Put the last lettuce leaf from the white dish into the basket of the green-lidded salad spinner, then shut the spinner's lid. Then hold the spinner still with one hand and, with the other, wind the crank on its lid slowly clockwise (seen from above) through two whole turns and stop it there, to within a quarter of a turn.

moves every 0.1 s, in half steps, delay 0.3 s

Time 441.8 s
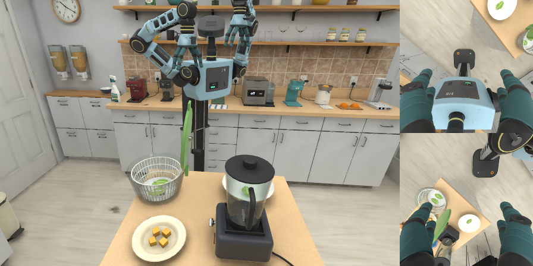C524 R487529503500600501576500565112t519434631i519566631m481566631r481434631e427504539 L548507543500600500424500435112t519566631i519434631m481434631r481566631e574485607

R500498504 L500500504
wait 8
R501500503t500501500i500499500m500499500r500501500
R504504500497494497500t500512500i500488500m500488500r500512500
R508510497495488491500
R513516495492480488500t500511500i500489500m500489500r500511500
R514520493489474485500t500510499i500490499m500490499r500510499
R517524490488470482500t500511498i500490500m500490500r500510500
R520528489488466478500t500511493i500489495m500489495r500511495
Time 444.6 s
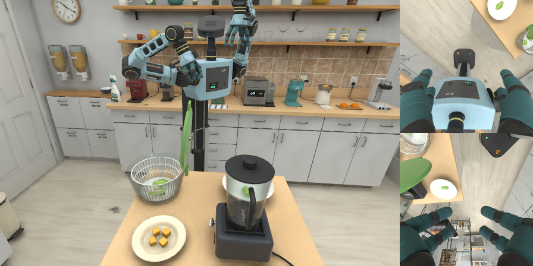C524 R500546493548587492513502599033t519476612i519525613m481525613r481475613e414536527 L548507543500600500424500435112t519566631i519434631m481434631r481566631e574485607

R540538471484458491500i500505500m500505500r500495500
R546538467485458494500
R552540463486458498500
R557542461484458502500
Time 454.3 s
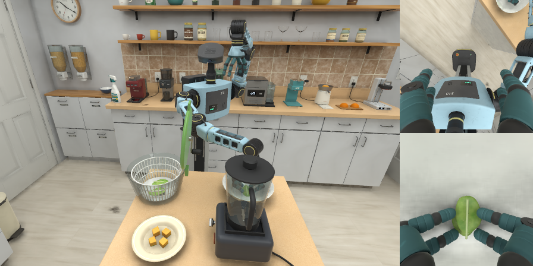C524 R554656436498600500400498505028t519478609i519522609m481519607r481481608e499597487 L549543543500600500424500435112t519566631i519434631m481434631r481566631e574521607

R500480504
R501462507
R502446512
R505432515
R508424518
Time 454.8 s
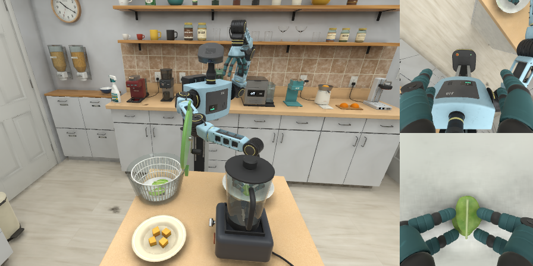C524 R555653436498600500400498505028t519478609i519522609m481519608r481481608e498596487 L549543543500600500424500435112t519566631i519434631m481434631r481566631e574521607

R508426518
R506440518
R504462512i500494496m500499500r500501501
hold
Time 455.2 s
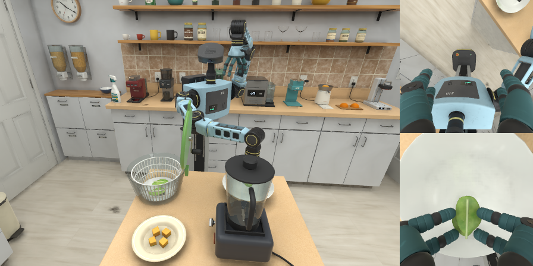C524 R556641439498600500400498505028t519478609i519522609m481519608r481481608e497591486 L549543543500600500424500435112t519566631i519434631m481434631r481566631e574521607

hold
Ri500494498m500498499r500502499
hold
R501498507
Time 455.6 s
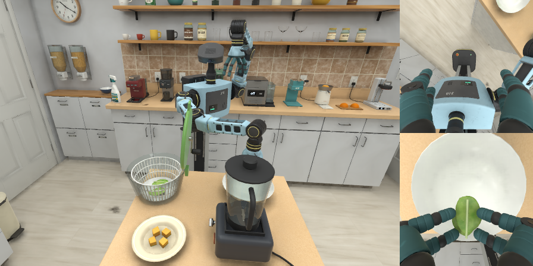C524 R556636440498600500400498505028t519478609i519522609m481519608r481481608e497589486 L549543543500600500424500435112t519566631i519434631m481434631r481566631e574521607

R505492524499500497500
R515486543500500496500
R523478566501500492500
R531472582502500490500
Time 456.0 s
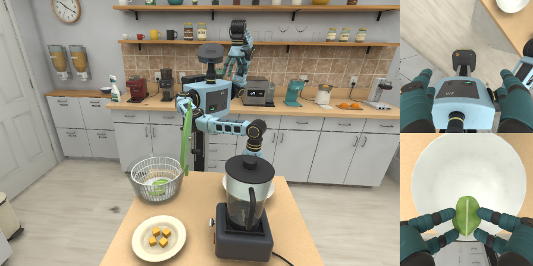C524 R557636441498600500400498505028t519478609i519522610m481519608r481481608e496589486 L549543543500600500424500435112t519566631i519434631m481434631r481566631e574521607

R539466600503500488500
R544462613503500486500
R546460620503500486500
R544458624504500484500
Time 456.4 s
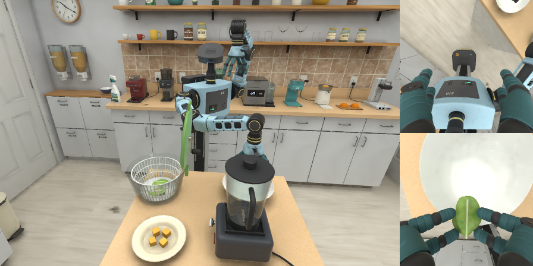C524 R562632453504600500400504505028t519478609i519522610m481519608r481481608e491591485 L548543543500600500424500435112t519566631i519434631m481434631r481566631e574521607

R534456627504500484500
R519452627504500484500
R488446618504500484500
R455442605504500484500
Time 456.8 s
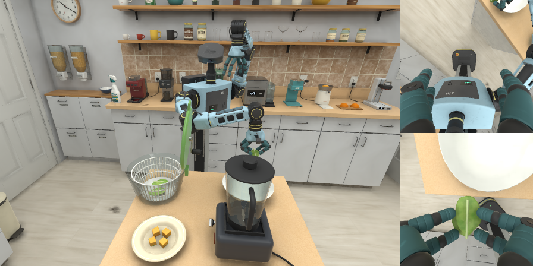C524 R570624477514599501401514505028t519478609i519522610m481519608r481481608e490591484 L549543543500600500424500435112t519566631i519434631m481434631r481566631e574521607

R420444579505500489500
R394448554503500493500
R378456528
R373462510
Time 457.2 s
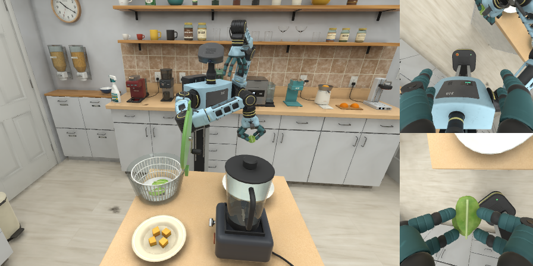C524 R562614494523597502403522506028t519478609i519522610m481519608r481481608e482591483 L549543543500600500424500435112t519566631i519434631m481434631r481566631e574521607

R370466501502500501500
R368468495
R368468495500500500500
R368466495
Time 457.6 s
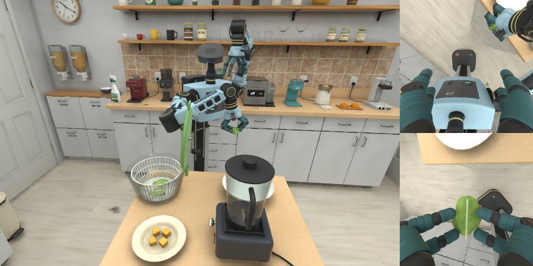C524 R542608495524597502403524506028t519478609i519522610m481519608r481481608e462589485 L548543543500600500424500435112t519566631i519434631m481434631r481566631e574521607

R368466495
R369468494
R367470491499500502500
R368472485498500504500
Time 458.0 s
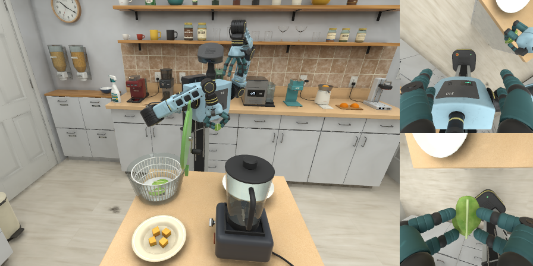C524 R519603494525597501403525506027t519478609i519521610m481519608r481481608e438585495 L548543543500600500424500435112t519566631i519434631m481434631r481566631e574521607

R370478475e417474617
R373484463498500506500e441486601
R379494446498500506500e458494582
R387504432494500508500e475496557
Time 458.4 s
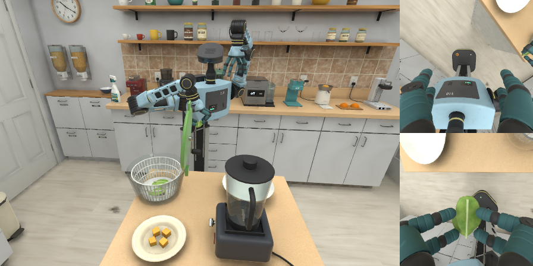C524 R496598491525597500403525506027t519478609i519521610m481519608r481481608e419578516 L548543543500600500424500435112t519566631i519434631m481434631r481566631e574521607

R401516416494502510500
R411526405495502513500
R423534397494502515500
R436542394494500515500
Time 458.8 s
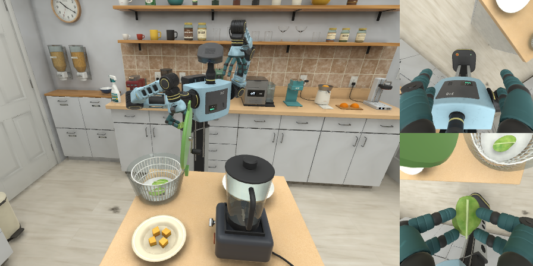C524 R476599480522598499403522505027t519478609i519521610m481519608r481481608e413577527 L548543543500600500424500435112t519566631i519434631m481434631r481566631e574521607

R445552393492502514500
R453564394492502514500
R460576402491502511500
R465588412491500511500
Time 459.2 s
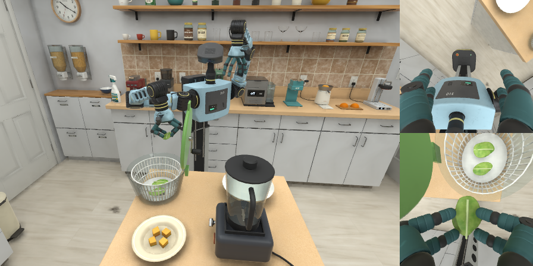C524 R463607459514599496401514506027t519478609i519521610m481519608r481481608e415576523 L549543543500600500424500435112t519566631i519434631m481434631r481566631e574521607

R472602426492500510500
R478612439494500508500
R488612456
R495606470
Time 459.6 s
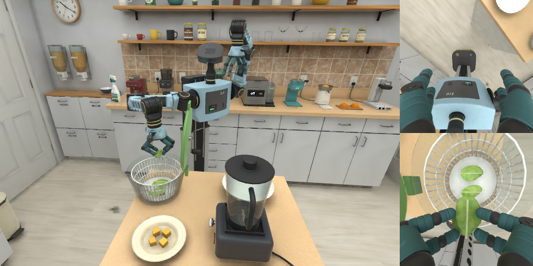C524 R458621445509599494401509506026t519478609i519521610m481519608r481481608e419578516 L549543543500600500424500435112t519566631i519434631m481434631r481566631e574521607

R499590482495500502500
R501574492
R501552498
R502534501
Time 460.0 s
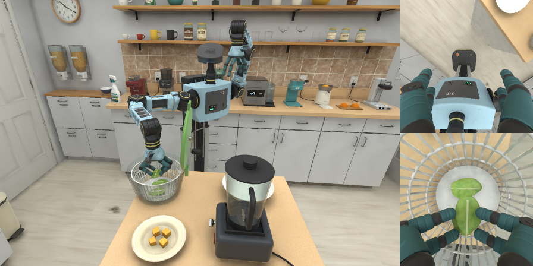C524 R456640438507600493400507505026t519478609i519521609m481519608r481481608e421580512 L549543543500600500424500435112t519566631i519434631m481434631r481566631e574521607

R500518500
Rt500503499i500497498
hold
hold
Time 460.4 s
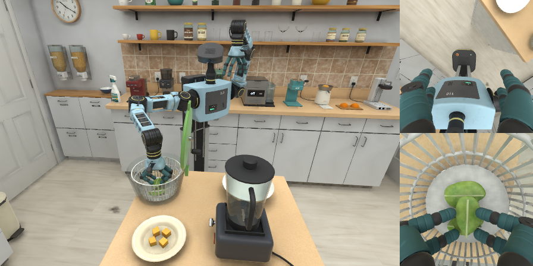C524 R456648437506600492400506505026t519478609i519520609m481519608r481481608e422581511 L549543543500600500424500435112t519566631i519434631m481434631r481566631e574521607

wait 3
R502496501
hold
hold
R501498503
hold
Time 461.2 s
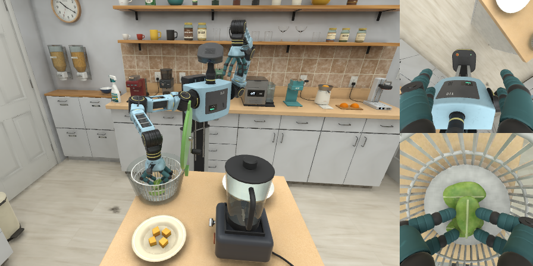C524 R456648437506599492400506505026t519478609i519521609m481519608r481481608e422581511 L549543543500600500424500435112t519566631i519434631m481434631r481566631e574521607

hold
Rt500501500i500499499m500499500r500501500
Rt500501500i500501500m500501500r500501500
Rt500498500i500502500m500502500r500498500
Rt500496500i500504500m500504500r500495500
Rt500493503i500507502m500508503r500491503
Rt500495503i500507503
Rt500498502i500504502m500505503r500495503
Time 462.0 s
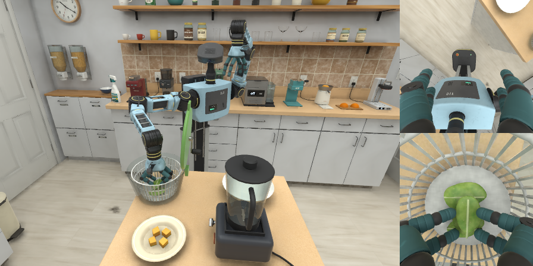C524 R456648437506599492400506505029t519477609i519522610m481521608r481480608e422581510 L549543543500600500424500435112t519566631i519434631m481434631r481566631e574521607

Ri500501501
hold
hold
R500488504
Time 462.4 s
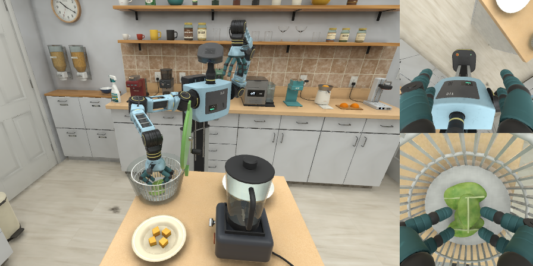C524 R456648437506599492400506505039t519472612i519528612m481527611r481473612e422581510 L549543543500600500424500435112t519566631i519434631m481434631r481566631e574521607

R500468506
R496444509e492502510
R495422511500502500500
R493404517
R494390526499504497500
R494384536498508495500
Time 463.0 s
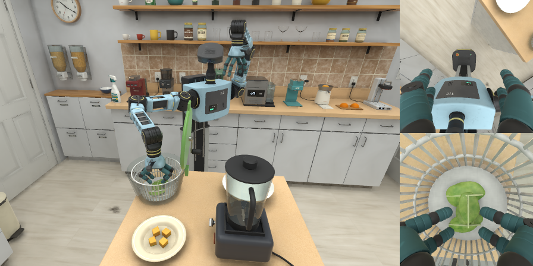C524 R456642437506599492400507505039t519473612i519528612m481527611r481473612e421581512 L549543543500600500424500435112t519566631i519434631m481434631r481566631e574520607

R494382547497512492500
R495386560497516492500
R496394574496522490500
R498408590495526487500
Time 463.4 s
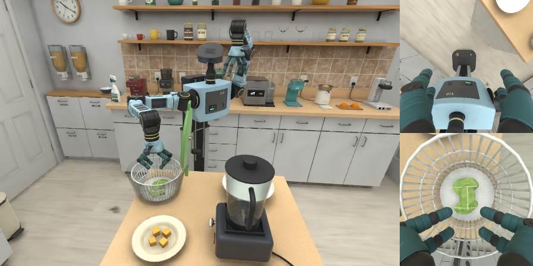C524 R455621443508599489401509510039t519473612i519528612m481527611r481473612e418578517 L549543543500600500424500435112t519566631i519434631m481434631r481566631e574520607

R499422601492532482500e467496586
R505432604493534480500
R514440599491536479500
R526442584491536479500
